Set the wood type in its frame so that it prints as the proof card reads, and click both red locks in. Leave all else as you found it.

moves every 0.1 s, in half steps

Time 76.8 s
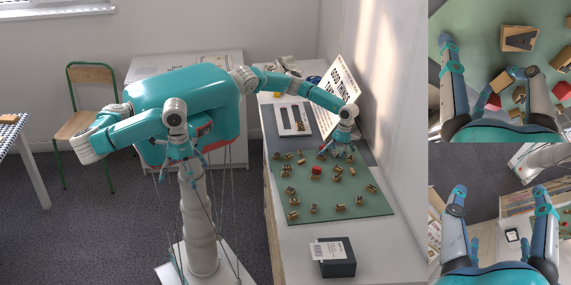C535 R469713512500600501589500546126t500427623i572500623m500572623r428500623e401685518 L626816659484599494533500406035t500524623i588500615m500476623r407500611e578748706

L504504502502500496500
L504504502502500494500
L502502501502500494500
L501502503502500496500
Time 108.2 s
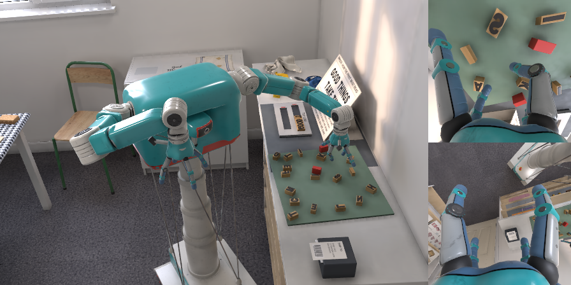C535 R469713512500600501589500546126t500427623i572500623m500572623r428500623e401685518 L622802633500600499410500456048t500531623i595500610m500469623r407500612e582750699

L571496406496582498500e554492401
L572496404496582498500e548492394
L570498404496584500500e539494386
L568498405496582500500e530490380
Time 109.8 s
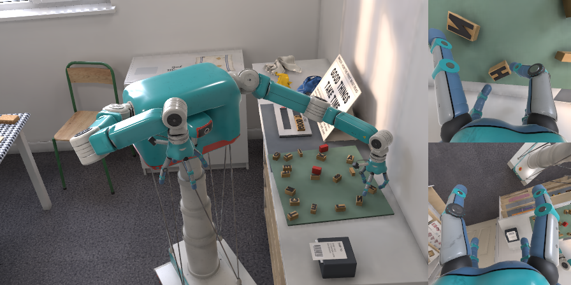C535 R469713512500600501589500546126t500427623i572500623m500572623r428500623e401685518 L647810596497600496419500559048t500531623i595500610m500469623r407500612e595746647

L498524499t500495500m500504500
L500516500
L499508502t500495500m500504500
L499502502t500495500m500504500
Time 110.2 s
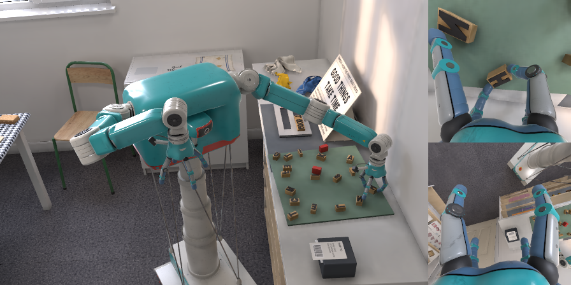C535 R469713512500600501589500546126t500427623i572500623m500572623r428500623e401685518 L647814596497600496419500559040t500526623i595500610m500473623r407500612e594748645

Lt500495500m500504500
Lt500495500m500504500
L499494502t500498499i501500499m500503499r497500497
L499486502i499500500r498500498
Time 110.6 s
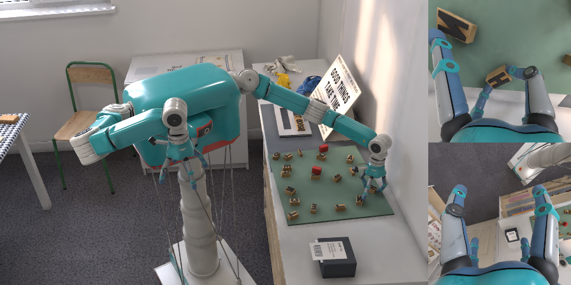C535 R469713512500600501589500546126t500427623i572500623m500572623r428500623e401685518 L647814596497600496419500559036t500524624i594500610m500474623r407500612e594748645

L499476502i499500501m500504498r499500499
L499464502t500498499m500503499r499500499
L499460502i501500499r499500499
L500466500
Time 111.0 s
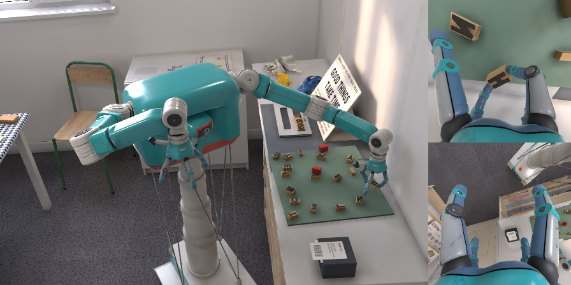C535 R469713512500600501589500546126t500427623i572500623m500572623r428500623e401685518 L647807596497600496419500559036t500524623i593500612m500474623r409500613e595746647

L498476499
L499486502i498500501
hold
L499496502i497500502
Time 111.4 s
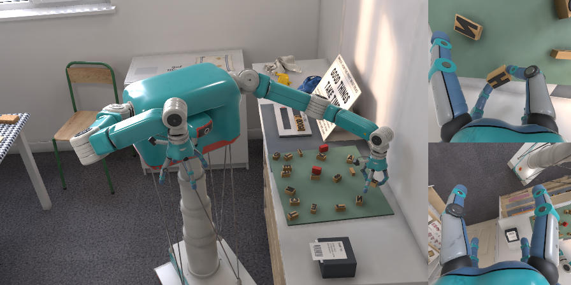C535 R469713512500600501589500546126t500427623i572500623m500572623r428500623e401685518 L647805596497600496419500559036t500524623i591500613m500474623r410500614e596745648

hold
hold
hold
L491484511500492500500
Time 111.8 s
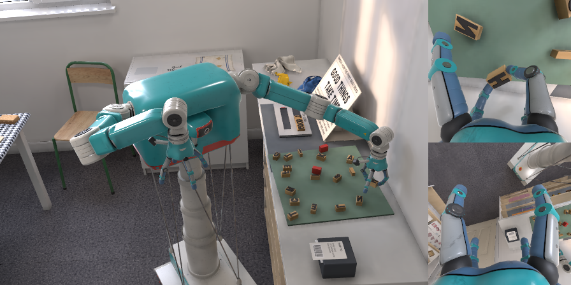C535 R469713512500600501589500546126t500427623i572500623m500572623r428500623e401685518 L647805596497600496419500559036t500524623i590500613m500474623r410500614e596745648

L481474525502480501500e499508543
L466474546502462501500
L452482564502446501500
L438490581504432502500
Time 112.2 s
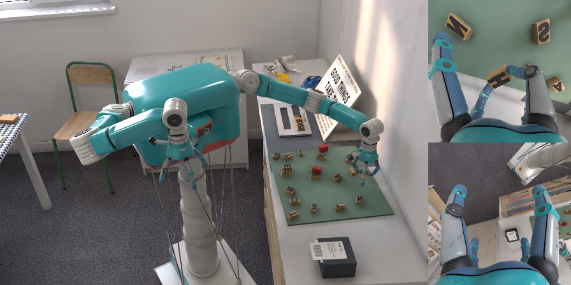C535 R469713512500600501589500546126t500427623i572500623m500572623r428500623e401685518 L638801608498600497404499530036t500524623i590500613m500474623r410500614e595747664

L428494589503424503500e476512616
L425494592502420505500e466510614
L426494595502418505500e459506609
L427496593502418505500e450504605
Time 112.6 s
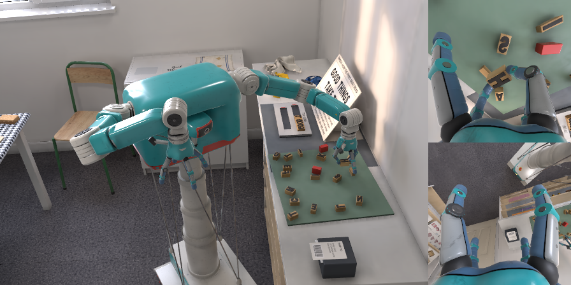C535 R469713512500600501589500546126t500427623i572500623m500572623r428500623e401685518 L622801628497600497405496470036t500524623i590500613m500474623r410500614e588749689

L428498596502420505500e440508598
L431498597502418505500e430510595
L433498598500418504500e419512590
L435496599500418506500e408512585
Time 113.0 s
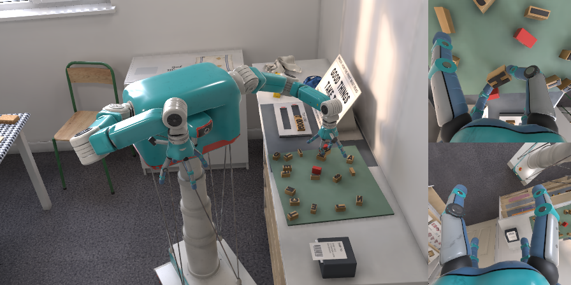C535 R469713512500600501589500546126t500427623i572500623m500572623r428500623e401685518 L607801649495600495440493420036t500524623i590500613m500474623r410500614e573751710

L438496602500418506500e399512577
L442498604498418506500e389510569
L445498605498418504500e381508561
L452496606498418504500e380504550
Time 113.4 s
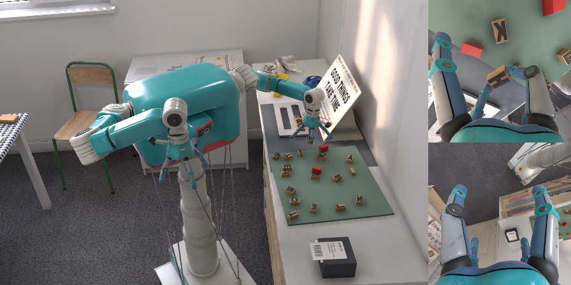C535 R469713512500600501589500546126t500427623i572500623m500572623r428500623e401685518 L595801671496599490499490400036t500524623i590500613m500474623r410500614e548753726

L457496608497418503500e379500536
L465498611497418503500e382498524
L470498613497420503500e392496514
L478496614496420500500e404518492
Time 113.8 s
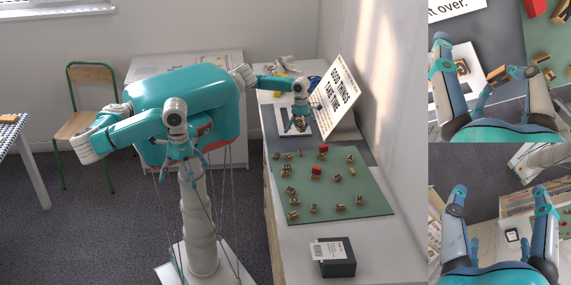C535 R469713512500600501589500546126t500427623i572500623m500572623r428500623e401685518 L588801696502599486558487419036t500524623i590500613m500474623r410500614e522752732

L485496615496420498500e420528480
L490498617496422500500e443516485
L498500618496422500500
L509504619496424498500
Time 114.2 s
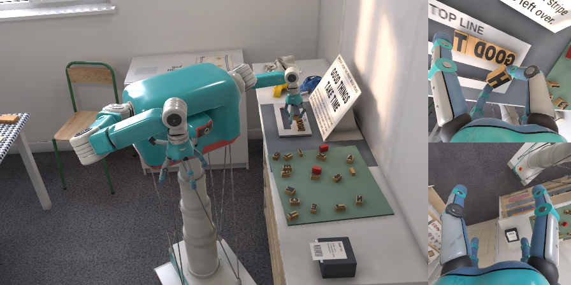C535 R469713512500600501589500546126t500427623i572500623m500572623r428500623e401685518 L587801722511598485593485467036t500524623i590500613m500474623r410500614e509756729

L517508615497428497500
L522516604500434496500
L523522590500446496500
L520518562499462497500
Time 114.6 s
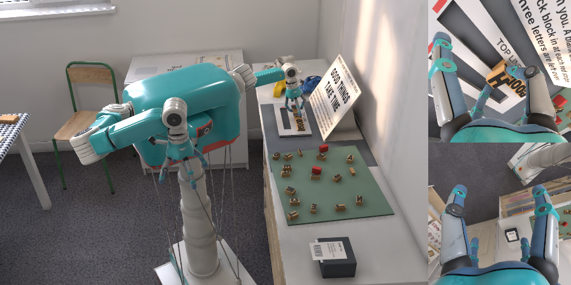C535 R469713512500600501589500546126t500427623i572500623m500572623r428500623e401685518 L592805743519598490598483512036t500524623i590500613m500474623r410500614e511757729

L512512538501478498500e518510494
L506504518503490499500
hold
hold
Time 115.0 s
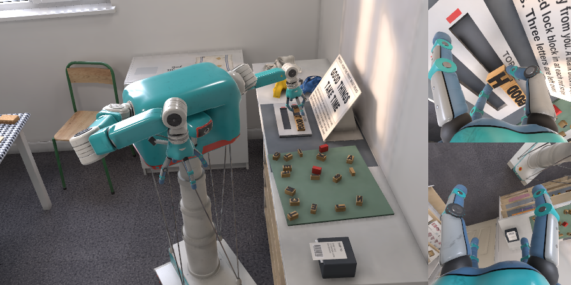C535 R469713512500600501589500546126t500427623i572500623m500572623r428500623e401685518 L593807747520598492596482519036t500524623i590500613m500474623r410500614e513758728

hold
hold
L501508498500502500500
L502520494500506500500
L502520496
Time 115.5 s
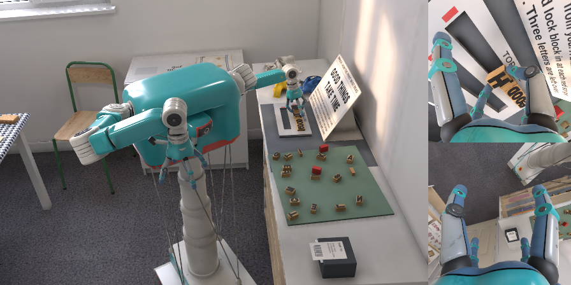C535 R469713512500600501589500546126t500427623i572500623m500572623r428500623e401685518 L594809746520598492597482517036t500524623i590500613m500474623r410500614e514759728

L500514500
L496510500
L494504500
L494500500499500502500
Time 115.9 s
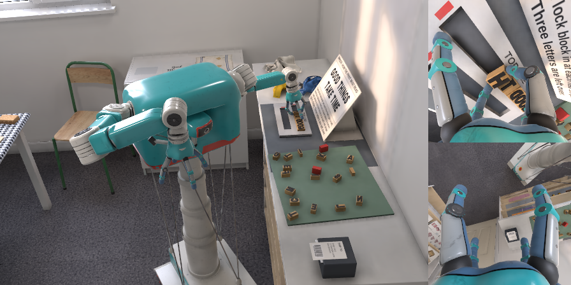C535 R469713512500600501589500546126t500427623i572500623m500572623r428500623e401685518 L593812746520598492597482517036t500524623i590500613m500474623r410500614e513760727

L496500500500500506500
L502502501500500515500
L506504500501500524500
L507504499502500522500
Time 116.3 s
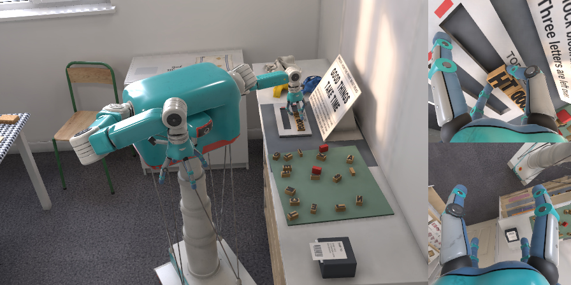C535 R469713512500600501589500546126t500427623i572500623m500572623r428500623e401685518 L593813746509599492598492516036t500525623i590500613m500475623r410500614e518758729

L506504496500500515500
L505500489499500508500t500497499
L502498486
L502500490
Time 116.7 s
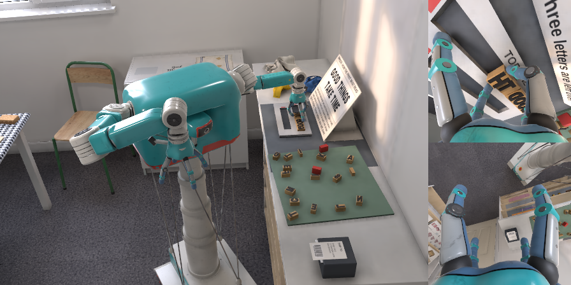C535 R469713512500600501589500546126t500427623i572500623m500572623r428500623e401685518 L594814744501600492599500516036t500524623i590500613m500475623r410500614e523757729

L500502496
L500500500
hold
hold
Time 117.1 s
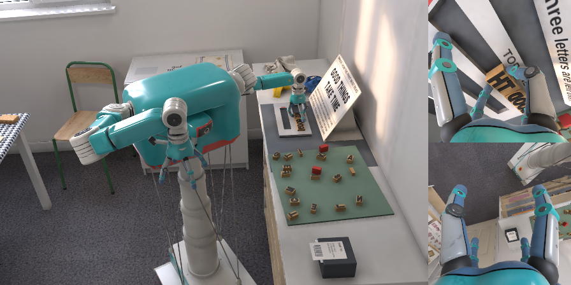C535 R469713512500600501589500546126t500427623i572500623m500572623r428500623e401685518 L594815743502600492599500516036t500524623i590500613m500475623r410500614e523758729

L500496500t500498499m500502499r498500498
L500494500t500499500m500501500r499500499
Lt500501500m500499500r499500500
L500490500t500503500m500498500
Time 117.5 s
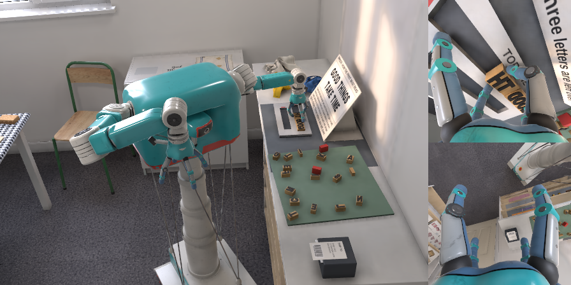C535 R469713512500600501589500546126t500427623i572500623m500572623r428500623e401685518 L594814743502600492599500516037t500525623i590500613m500474623r411500615e522758729

L500478500t500504500m500496500
L498466499500498500500t500505500m500495500e498494504
L498454488500492500500t500505500i503500498m500496500r497500497e494496504
L496450472500484500500t500503500i505500497r495500496
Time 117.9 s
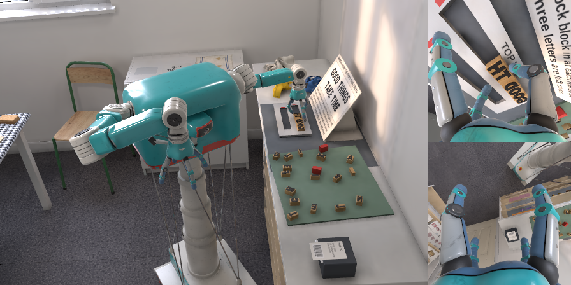C535 R469713512500600501589500546126t500427623i572500623m500572623r428500623e401685518 L594806741502600492598499521047t500530623i592500612m500469623r409500613e522757730

L494458446500470500500i505500496r495500496
L490472420498454499500r496500497
L488486400496442498500i502500498e480548464
L489492387496436498500r499500499e483548463
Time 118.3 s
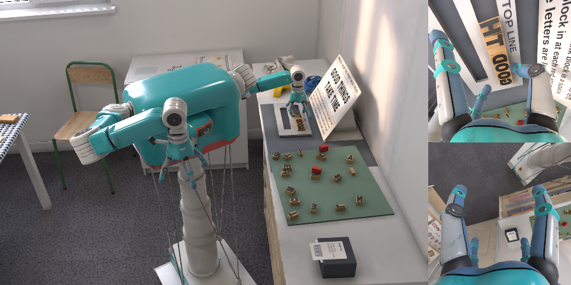C535 R469713512500600501589500546126t500427623i572500623m500572623r428500623e401685518 L591801722506600492584500554049t500531623i593500611m500469623r404500609e517762726

L489496381496432498500e486532472
L486498382496432498500e491520481
L486498382497432497500i503500497r499500499e499510491
L487498380497430497500r498500498e513502501
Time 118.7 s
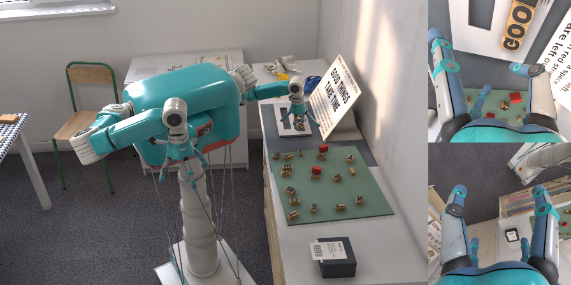C535 R469713512500600501589500546126t500427623i572500623m500572623r428500623e401685518 L588801696511599495547499588049t500531623i594500610m500469623r405500610e515767721

L487496380497430497500e533498505
L486498382497432497500e550500499
L486506392496438498500e560506492
L488514408496448498500e559508488
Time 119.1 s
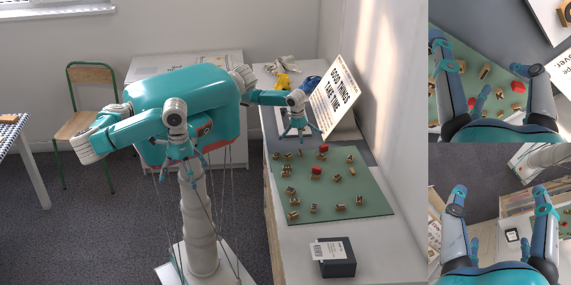C535 R469713512500600501589500546126t500427623i572500623m500572623r428500623e401685518 L585803672514599500500500600049t500531623i594500610m500469623r405500610e525768721

L492518436498462499500e546506489
L496516462498476499500e531500493
L498510484e513498499
hold
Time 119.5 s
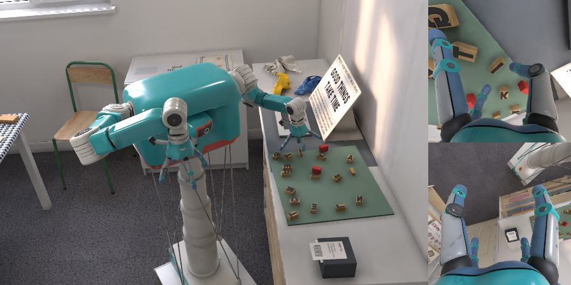C535 R469713512500600501589500546126t500427623i572500623m500572623r428500623e401685518 L584806664514599502485500599049t500531623i594500610m500469623r405500610e533768719

hold
L499496502500500500500
hold
hold
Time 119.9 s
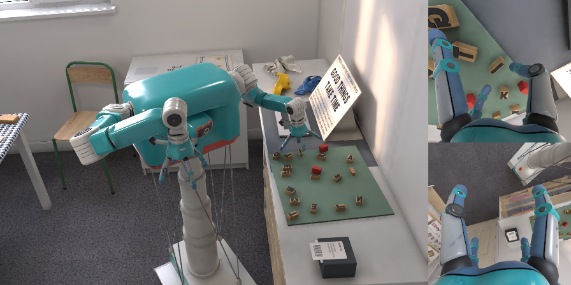C535 R469713512500600501589500546126t500427623i572500623m500572623r428500623e401685518 L584806664514599502485500599049t500531623i594500610m500469623r405500610e533768719

L499510497
L499522493
L499528493
L500528496t500496500i502500498m500504500r499500499
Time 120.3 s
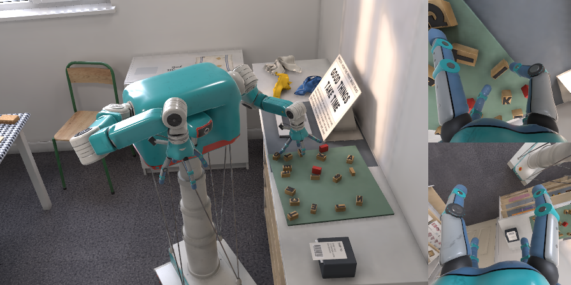C535 R469713512500600501589500546126t500427623i572500623m500572623r428500623e401685518 L584812663514599502485500599049t500531623i594500610m500469623r405500610e531770718

L498520499t500495500m500505500
L499510502t500495500
L499504502t500495500m500505500r498500498
Lt500495500m500505500
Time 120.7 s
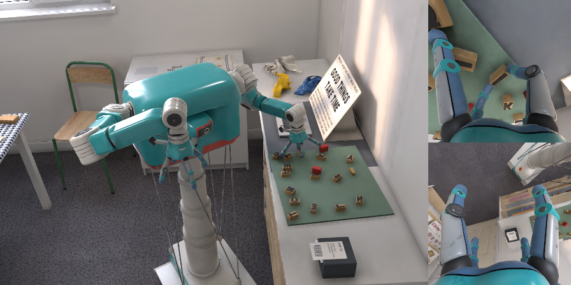C535 R469713512500600501589500546126t500427623i572500623m500572623r428500623e401685518 L584814663514599502485500599037t500525623i594500611m500474623r406500610e530770718

Lt500495500m500505500
Lt500499499m500502499
L500486500t500498499i501500499m500504499r499500499
L500476500i500500499r501500500
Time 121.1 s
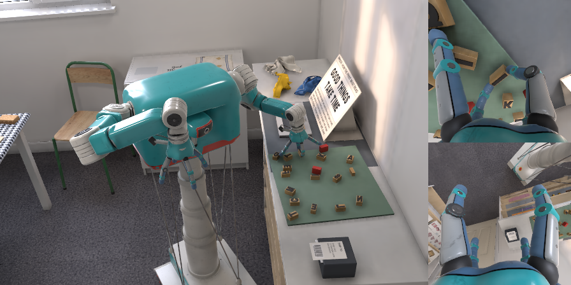C535 R469713512500600501589500546126t500427623i572500623m500572623r428500623e401685518 L584813663514599502485500599035t500524623i594500611m500475623r406500611e530770718

L499466502t500496499i499500500
L499460502m500504499
L500466500
L500478500
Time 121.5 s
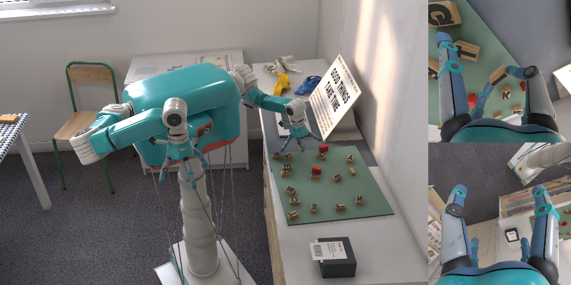C535 R469713512500600501589500546126t500427623i572500623m500572623r428500623e401685518 L584806663514599502485500599035t500523623i590500614m500475624r410500614e533769718

L499488502
L499494502
hold
hold
L501486513502508501500
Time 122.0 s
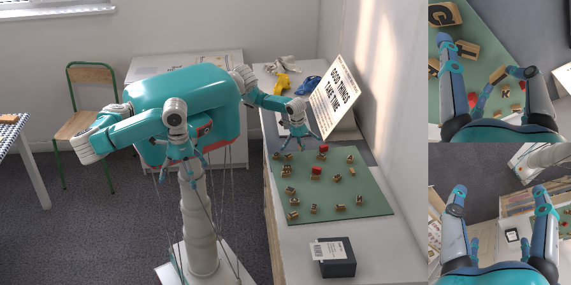C535 R469713512500600501589500546126t500427623i572500623m500572623r428500623e401685518 L584805663514599502485500599035t500523623i589500614m500475624r410500614e533769718

L504474532504518502500
L506474563504534502500
L510482591506552502500
L511490613506564500500
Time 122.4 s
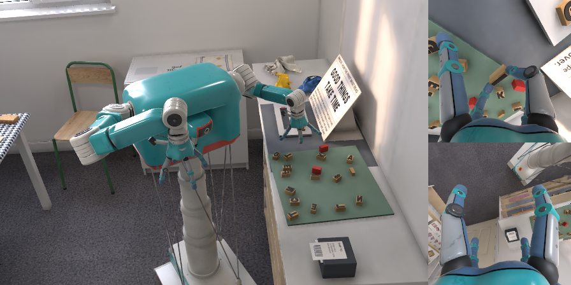C535 R469713512500600501589500546126t500427623i572500623m500572623r428500623e401685518 L585801676513599502511497599035t500523623i589500614m500475624r410500614e529758728

L512494626509572499500
L512496628509572499500
L513496625509570499500e447442523
L511496624508570497500e443486502
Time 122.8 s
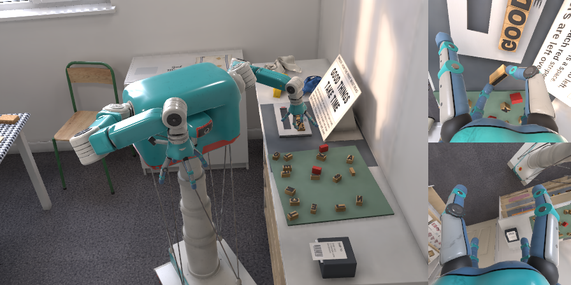C535 R469713512500600501589500546126t500427623i572500623m500572623r428500623e401685518 L589801703514599500560492580035t500523623i589500614m500475624r410500614e517739738

L511498624508572497500e453508493
L511502626508574497500e468510493
L512506626507574494500e486504496
L511512619505570493500e500512496
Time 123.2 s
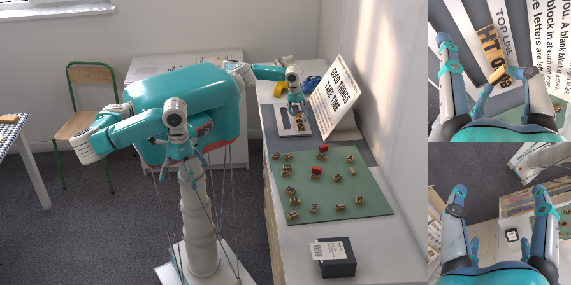C535 R469713512500600501589500546126t500427623i572500623m500572623r428500623e401685518 L592802731517599496592486537035t500523623i589500614m500475624r410500614e510741737

L509518610504564495500e514534488
L507520583504550495500e520544484
L504516554503532497500e519536486
L501508529503516499500e513520490
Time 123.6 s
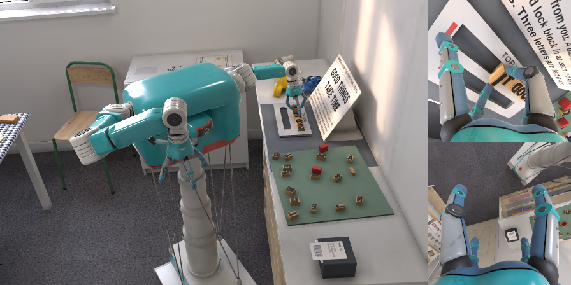C535 R469713512500600501589500546126t500427623i572500623m500572623r428500623e401685518 L594806749518598491598482501035t500523623i589500614m500475624r410500614e514748734

Le506508496
hold
hold
hold
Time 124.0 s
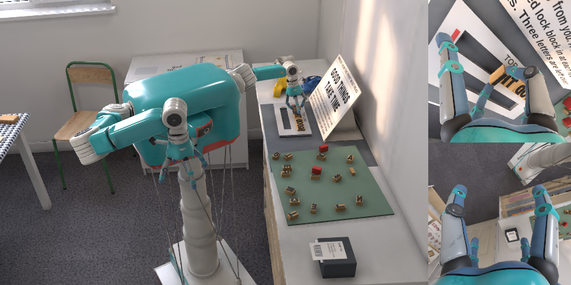C535 R469713512500600501589500546126t500427623i572500623m500572623r428500623e401685518 L594806750518598491598482499035t500523623i589500614m500475624r410500614e514749734

L499510497e501516492
L498520495e503534482
L500520496e502528484
L498516499
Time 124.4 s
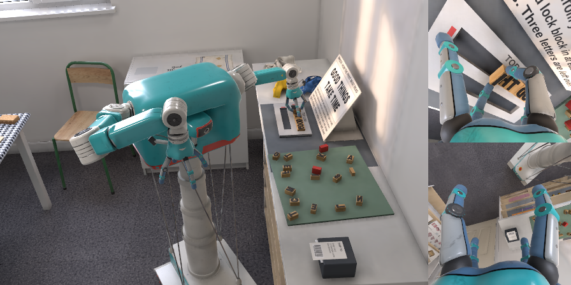C535 R469713512500600501589500546126t500427623i572500623m500572623r428500623e401685518 L594810750518598491598482499035t500523623i589500614m500475624r410500614e515754731

L496510500
L496504500
L496500500501502503500
L496500500500500506500
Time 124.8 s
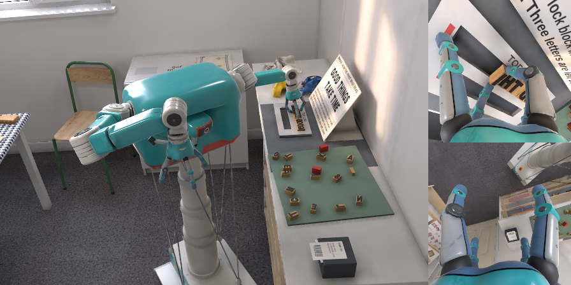C535 R469713512500600501589500546126t500427623i572500623m500572623r428500623e401685518 L593812750518598491598482498035t500523623i589500614m500475624r410500614e514754731

L500502500500500515500t500497499i503500497m500505498r497500498
L504504500501500524500
L507506499501500524500
L506504496499500517500
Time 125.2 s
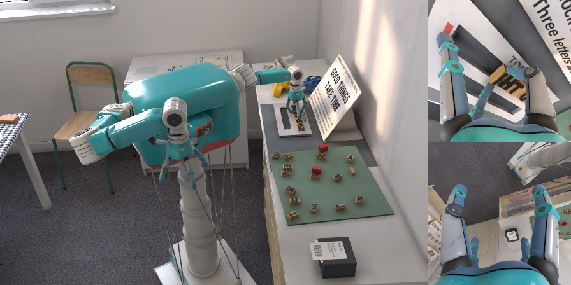C535 R469713512500600501589500546126t500427623i572500623m500572623r428500623e401685518 L593813750503600492600497498034t500525624i589500615m500477623r408500613e522752732

L503500493
L502498490
L501500492
L502502496
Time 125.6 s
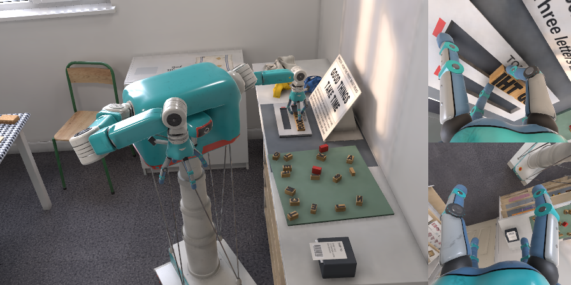C535 R469713512500600501589500546126t500427623i572500623m500572623r428500623e401685518 L594814748500600491600500498035t500524624i589500615m500476623r408500612e524752732

L500500500
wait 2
Lt500498500i502500498m500502500
L500496500t500499500i501500500m500501500
L500494500t500502500m500498500
L500490500t500503500i501500499m500497500
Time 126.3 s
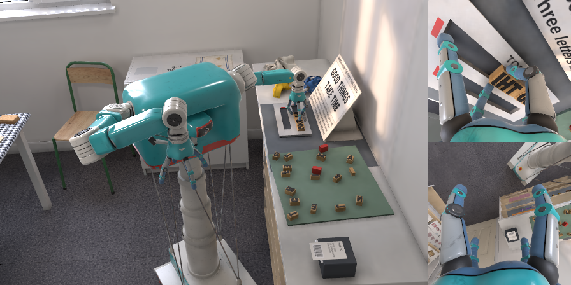C535 R469713512500600501589500546126t500427623i572500623m500572623r428500623e401685518 L594814748500600491600500498036t500525624i588500615m500475623r408500612e524752732

L500478500t500504500m500496500
L501466498t500506500i502500499m500495500r499500499
L502454486500496500500i505500496r498500498
L502450470500492500500t500503499i506500495r497500497e492496503
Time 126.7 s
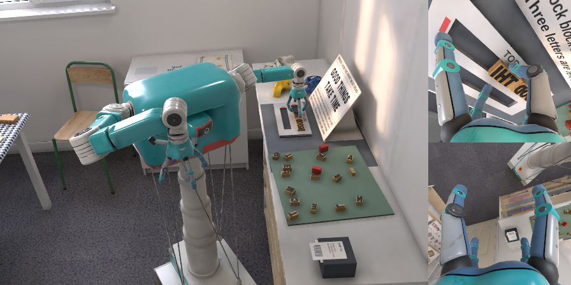C535 R469713512500600501589500546126t500427623i572500623m500572623r428500623e401685518 L594808746500600491600500499047t500531624i590500614m500470623r407500612e523750734

L505460441500488500500r497500497
L511474411500482500500i504500497m500499500
L516486390502476501500
L518494378500474500500r499500499e516540476
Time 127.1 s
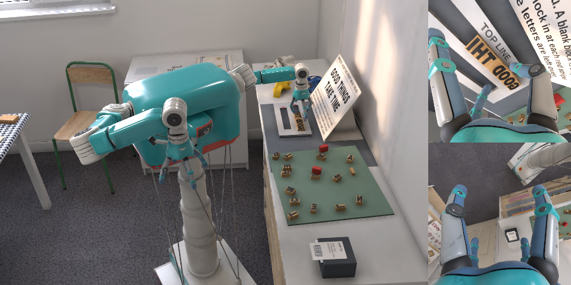C535 R469713512500600501589500546126t500427623i572500623m500572623r428500623e401685518 L596802728501600493599500512049t500532623i596500609m500469623r405500609e522753732

L521498372500472500500e528548468
L523500373500472500500e541546465
L525498372500472500500e551526476
L528496371498472499500e563506485
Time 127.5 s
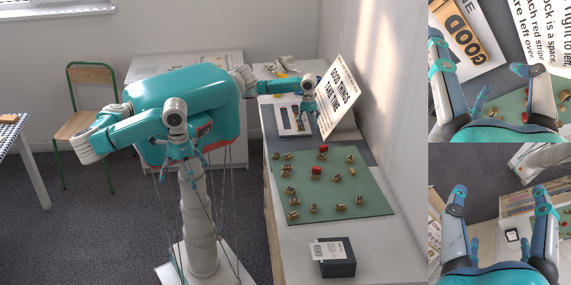C535 R469713512500600501589500546126t500427623i572500623m500572623r428500623e401685518 L601802700503600494595499533049t500532623i596500609m500469623r404500608e531761726

L528496371498472499500e575496486
L529498373500470500500e586492480
L531500374499470502500e595490470
L531498374497472501500e599488461
